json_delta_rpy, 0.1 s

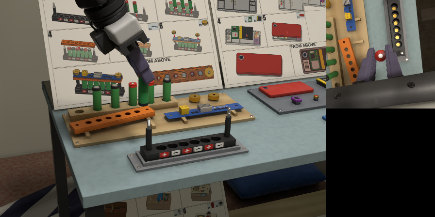R 683 -22 156, 47 -7 -88, -13 -99 1, 17. Base. Camera 297 -695 438, 49 77 -41, 85 -53 1

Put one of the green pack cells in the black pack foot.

{"arm": {"position": {"x": 3.1, "y": -11.4, "z": -7.5}, "rotation": {"roll": 0.0, "pitch": 0.3, "yaw": -1.3}, "grip": 0.00}}
